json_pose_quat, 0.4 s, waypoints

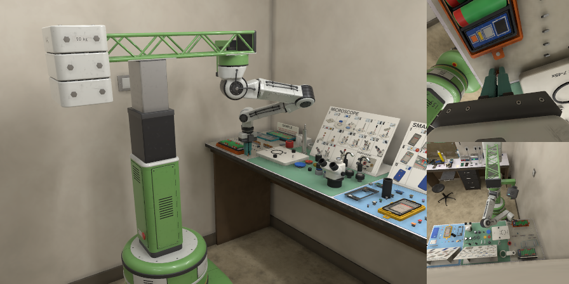R 548 188 20, 0 0 -100, 99 -15 0, 9. Base. Camera -643 -1448 671, 49 83 -28, 86 -51 -3
{"arm": {"position": [0.548, 0.188, 0.020], "rotation": [0.000, 0.759, 0.651, -0.002], "gripper": 0.009}, "base": [0.000, 0.000, 0.000]}

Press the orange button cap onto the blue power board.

{"arm": {"position": [0.548, 0.188, 0.024], "rotation": [0.000, 0.758, 0.652, -0.002], "gripper": 0.000}}
